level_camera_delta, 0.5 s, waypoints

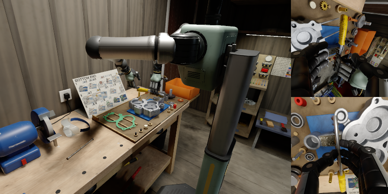R 101 471 1190, 0 100 -2, -61 -1 -79, 1, tips 0 -11 144, 23 8 146, 0 8 146, -23 8 146. L -46 398 1166, 43 71 56, 32 -70 64, 49, tips 0 35 145, 23 -33 147, 0 -33 147, -23 -33 147. Base. Camera 632, 2 40 92, 100 -4 0

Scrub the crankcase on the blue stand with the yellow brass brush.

R504529505502500499499t500528483i500485493m500485493r500484492 L502500501500500500501t500500500i500500500m500500500r500500500 B500500500
